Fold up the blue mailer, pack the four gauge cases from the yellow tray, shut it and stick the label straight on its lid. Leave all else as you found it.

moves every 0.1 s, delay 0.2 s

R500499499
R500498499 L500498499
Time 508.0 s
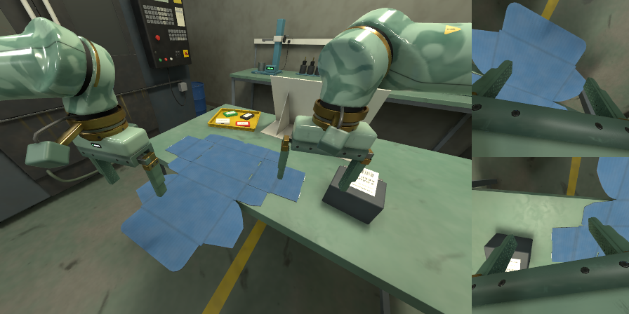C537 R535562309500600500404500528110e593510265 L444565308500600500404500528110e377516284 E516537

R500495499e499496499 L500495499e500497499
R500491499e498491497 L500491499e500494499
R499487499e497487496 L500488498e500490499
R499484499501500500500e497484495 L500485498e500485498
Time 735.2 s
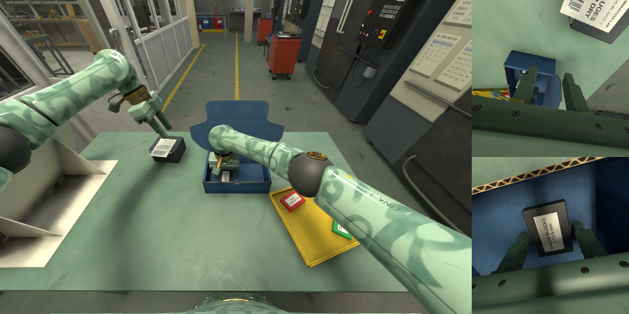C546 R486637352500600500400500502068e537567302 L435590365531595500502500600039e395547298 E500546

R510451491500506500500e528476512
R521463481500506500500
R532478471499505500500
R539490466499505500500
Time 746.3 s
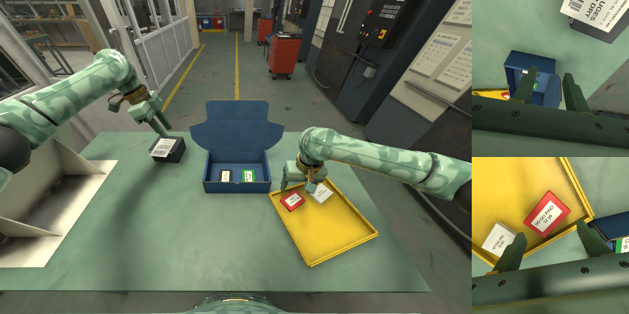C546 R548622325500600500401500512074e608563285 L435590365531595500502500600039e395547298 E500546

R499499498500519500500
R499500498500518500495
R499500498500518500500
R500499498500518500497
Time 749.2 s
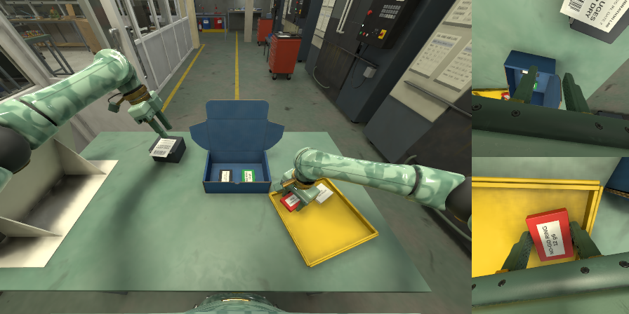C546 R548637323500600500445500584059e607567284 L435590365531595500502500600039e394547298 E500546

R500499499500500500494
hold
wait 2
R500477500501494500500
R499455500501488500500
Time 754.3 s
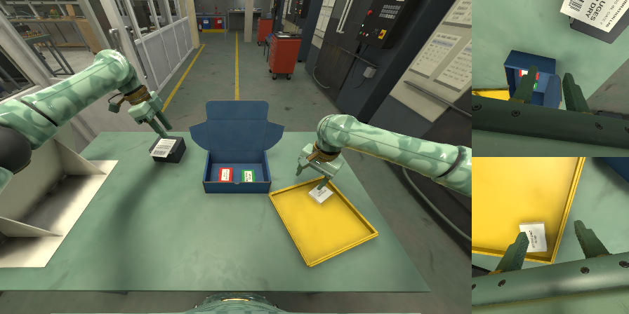C546 R566618332500600500435500576071e615558279 L435590365531595500502500600039e395547298 E500546

R529507499500507499500
hold
R500499500
R499499500500500500500
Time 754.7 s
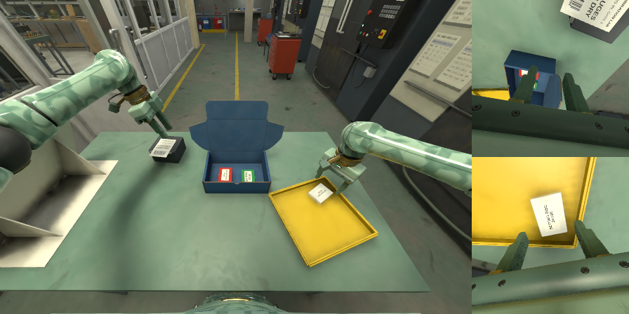C546 R579622332500600500444500583071e620558272 L435590365531595500502500600039e394547298 E500546

R500502499
R499516499
R499529499
R499527499
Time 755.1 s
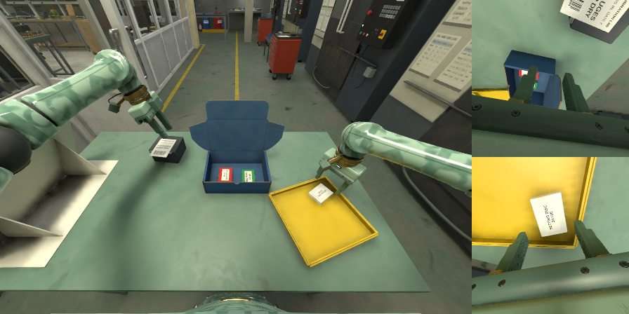C546 R579623332500600500444500583071e620558273 L435590365531595500502500600039e394547298 E500546

R500519500
R500515500
R499514499
R500509499
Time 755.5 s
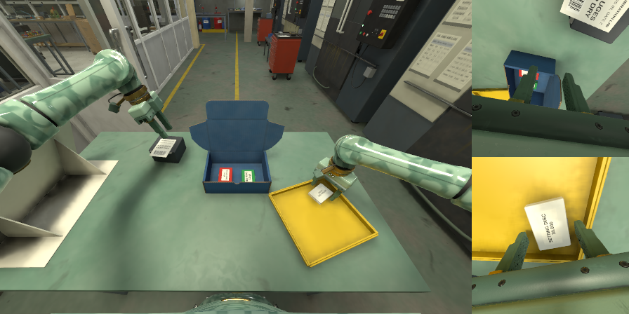C546 R579635332500600500444500583071e618564273 L435590365531595500502500600039e395547298 E500546

hold
hold
R500499499500500500494
hold
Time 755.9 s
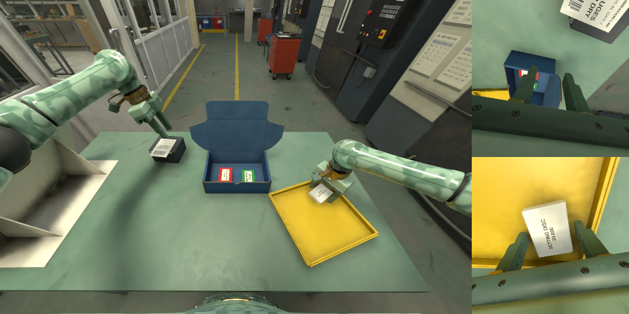C546 R579637332500600500444500583071e618565273 L435590365531595500502500600039e395547298 E500546

R500499500500500500494
hold
R500500500500500500494
hold
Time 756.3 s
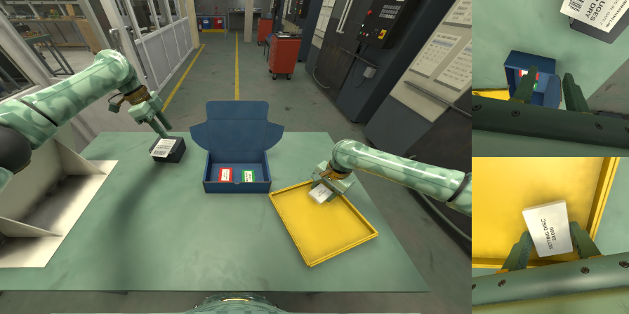C546 R579637332500600500444500583059e618565273 L435590365531595500502500600039e395547298 E500546

R500500499500500500494
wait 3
R500477500500494500500
R497455500500488500500
R486450501500486500500
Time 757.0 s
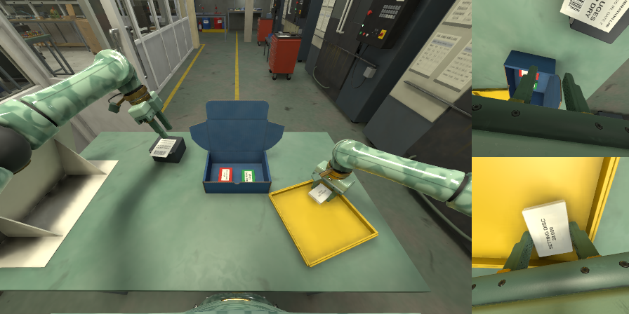C546 R579636331500600500443500582056e619563273 L435590365531595500502500600039e395547298 E500546

R473458500500486500500
R460471501500486500500
R451483501500486500500
R447490501500486500500
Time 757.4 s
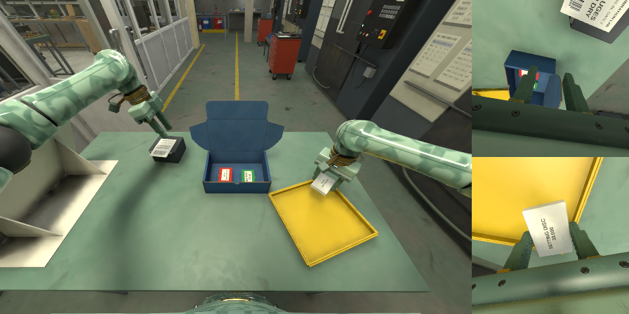C546 R571617332500600501427500568056e616557278 L435590365531595500502500600039e395547298 E500546

R447492502500486500500
R448493505500487501500
R448495510500487501500
R450497517500486501500
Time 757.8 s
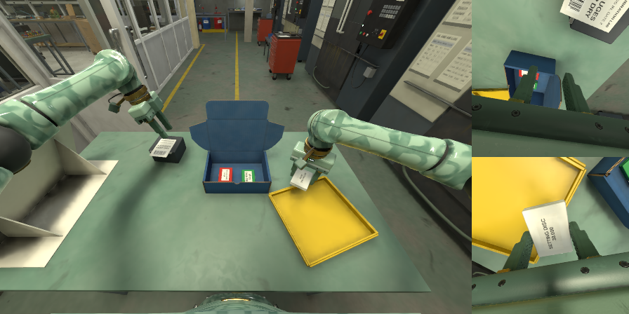C546 R551613332501600500415500553056e607557287 L435590365531595500502500600039e395547298 E500546

R452498523500486500500
R454499526501486500500
R456502527501486501500e450508517
R461513525501486501500e452515510
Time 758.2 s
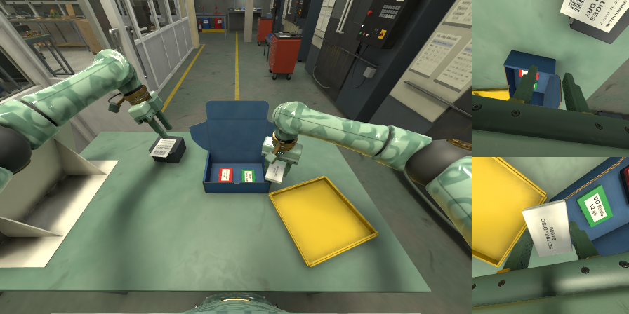C546 R526612341501600499405501532056e583558302 L435590365531595500502500600039e395547298 E500546

R468527521501486500500
R481540512501486500500
R494546504501487501500
R501534500501492501500
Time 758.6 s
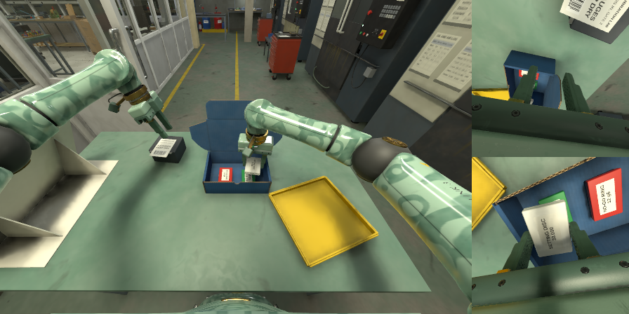C546 R512618351500600499401500514056e567563305 L435590365531595500502500600039e395547298 E500546

R502518499
R502510499
R501508500500500500512
hold
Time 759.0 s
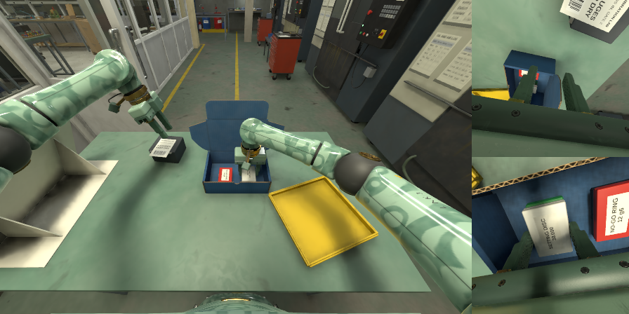C546 R509632352500600500400500501056e563571303 L435590365531595500502500600039e394547298 E500546

hold
hold
hold
hold
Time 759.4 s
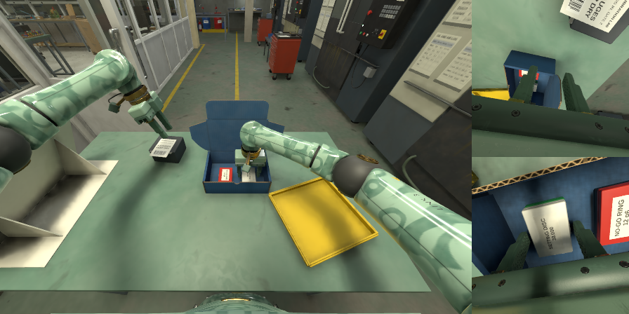C546 R510634352500600500400500501068e563572302 L435590365531595500502500600039e395547298 E500546

R500486499501493501500 L503498501
R500471498502485502495 L506496502
R501465498503482503500 L508495502
R502466498503482503495 L508495502
R504466499502482503500 L507496502
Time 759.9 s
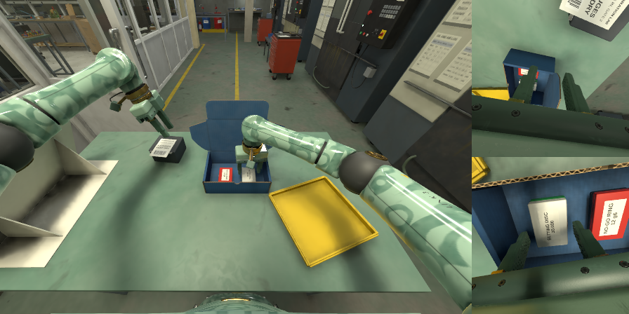C546 R510626351497600502401498487063e565570303 L436589366531595500502500600039e396547298 E500546

R508468499502482503497 L507496502
R513470499502482503500 L507495503
R518472499502482503500 L508495503
R522475500502482503500 L507496502
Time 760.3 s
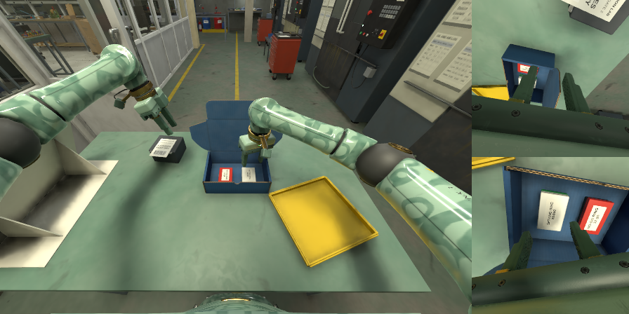C546 R513612351492600505409494460058e573565303 L440588367531595500502500600039e398546300 E500546

R525478500502482502496 L507496502
R526479500502482502500 L507495502
R527480500502482503500 L507495502
R528480500502482503500 L507496503
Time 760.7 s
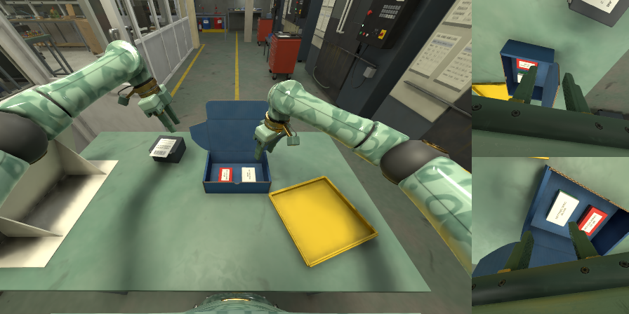C546 R524600351486599506426493433054e585560301 L443586369531595500502500600039e402544302 E500546

R527481501502482503495 L508496503
R525479503502482503500 L507496502
R524477505503482502500 L507495502
R521476508503482502500 L507495502
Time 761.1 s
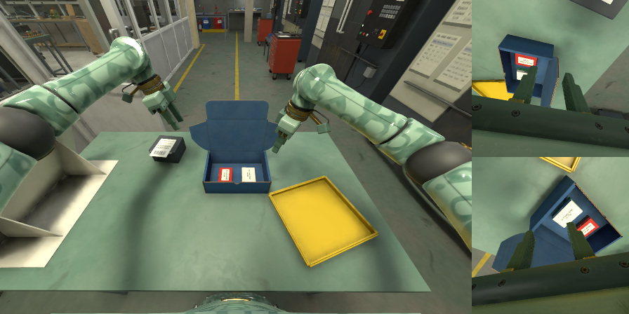C546 R534592351480598505445493417049e592559298 L446584370531595500502500600039e404544303 E500546

R518475511502482503496 L507496502
R512477517502482503500 L507497503
R506480524502482503497e480492511 L507496503
R500488529503482502500 L506496503
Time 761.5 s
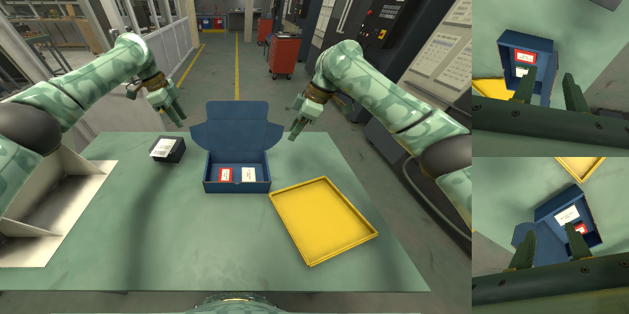C546 R543581357474597502473495404045e594553298 L449582372531595500502500600039e408542305 E500546

R495496531503482502500 L506496503
R493501531503483502500 L507495502
R492504529503484502500 L507495502
R494504518502490501500 L504497501
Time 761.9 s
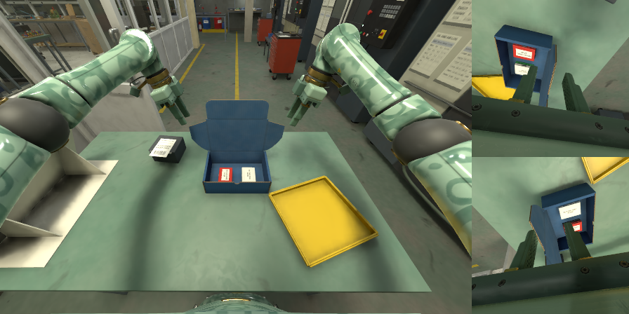C546 R543577370470595498501498400042e578548305 L452581373531595500502500600039e412541306 E500546

R497502506501497500497 L501499500499499500500
R500500500501500499497
L501499499500500500500
hold
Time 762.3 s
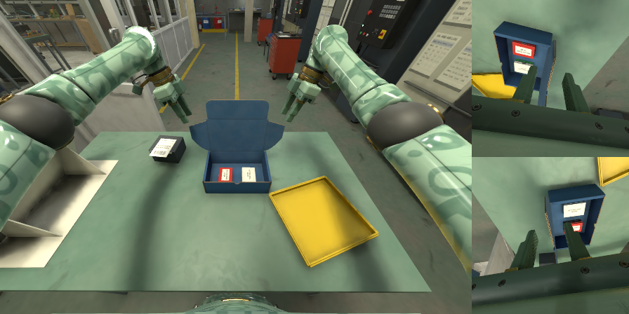C546 R541578375469595496510499401039e569545307 L454580373531595499501500600039e414540306 E500546

R500500500
hold
hold
R495512500 L505512500
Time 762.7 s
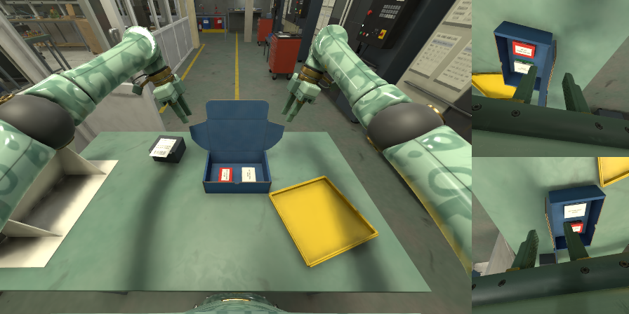C546 R541579375469595496510500401039e569545307 L454580373531595499501500600039e414540306 E500546

R490524500499500500500 L509525501499500500500
R488530500 L510530502e508511503
R489527500 L509527502499500500500
R493516499 L506516500
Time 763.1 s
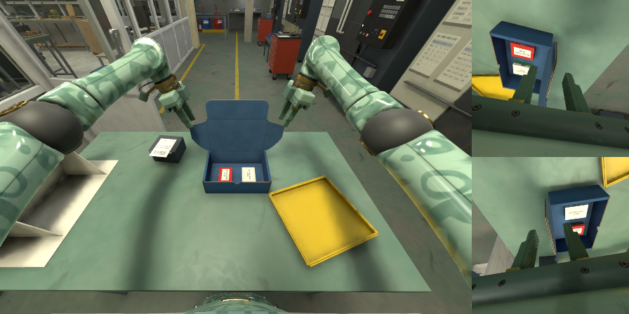C546 R538587375469595495510498401039e567549307 L457589374531595498501502600039e416544307 E500546

R498504498500500500500
hold
R500499499500500500494 L499499499500500500494
hold
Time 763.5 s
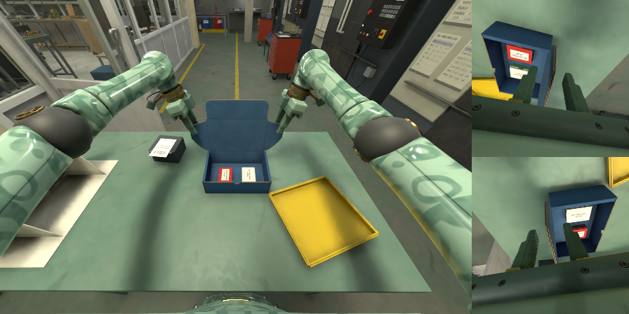C546 R536591375470595495510498401039e567552307 L458593374531595498502502600039e418546307 E500546

R500499500500500501494 L500500500500500500494
hold
R500499499500500500494 L500499499500500500494
hold
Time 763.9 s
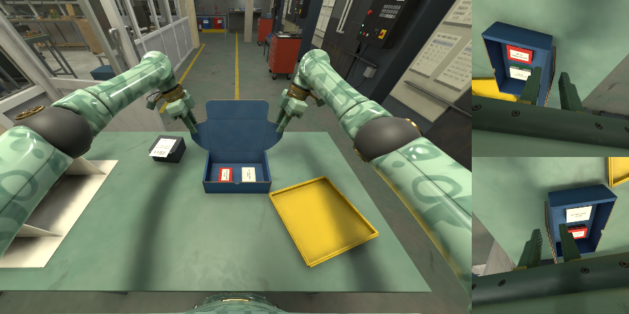C546 R536591375469595495510498401027e567551307 L458593374531595497502502600028e418546307 E500546

R500500500500500500494 L500499499500500500494
hold
R500499499500500500495 L500499500500500500495
hold
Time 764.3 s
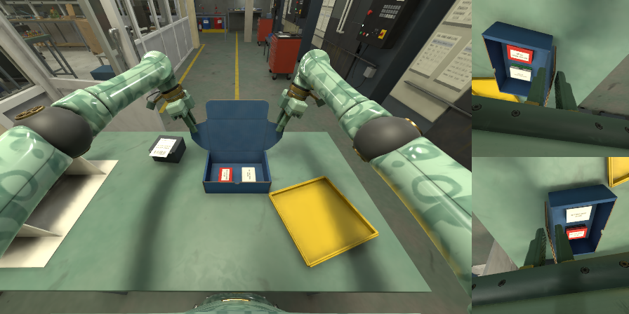C546 R536592375469595495510498401015e566551307 L458593374531595497502502600016e418546307 E500546

R500499499500500500497 L501499499501500500497
hold
R500499500500500500497 L499500499500500500497
hold
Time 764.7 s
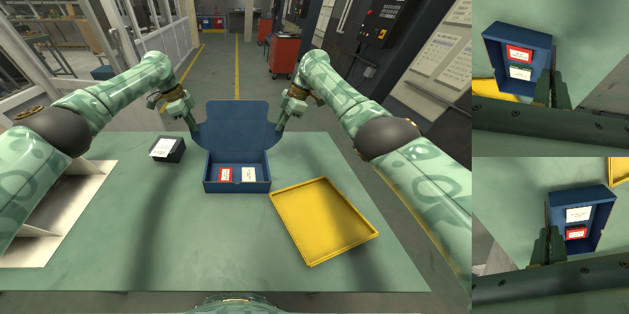C546 R536591375469595495510498401004e566551307 L458593374531595498502501600005e417546307 E500546

hold
hold
R500499497501505500500 L500500496502492500500
R500499495502509500504 L500499491504484500504
R500499493502509500500 L500500489503482500500
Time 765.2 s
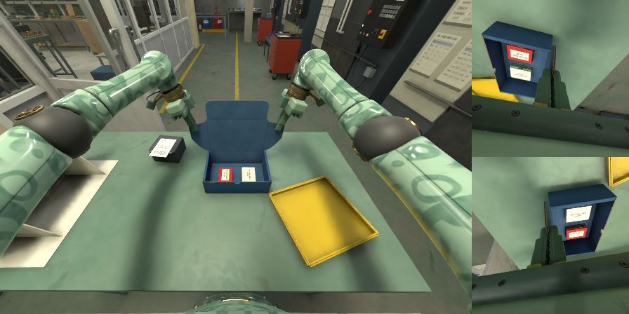C546 R536591375469595495509498400002e568553307 L458593374531595498500502600002e415546306 E500546

R500499493502509500500 L501500490502482499500
R500500494501510500500 L502500491502482499500
R500500494501510501500 L502500491502481499500
R500499495500510500500 L503500492502481499500
